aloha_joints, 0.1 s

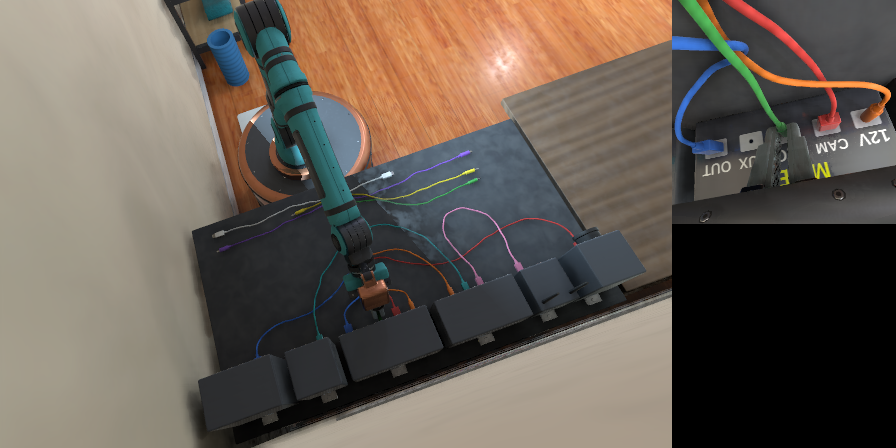R joints -25 9 110 -14 12 16, 805 328 51, 71 27 -64, -35 93 0, 9. Camera 1003 341 1133, -38 -11 -92, -3 99 -11
[-0.429, 0.157, 1.913, -0.241, 0.206, 0.281, 0.08]

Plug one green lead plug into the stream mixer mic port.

[-0.428, 0.170, 1.897, -0.243, 0.206, 0.282, 0.00]
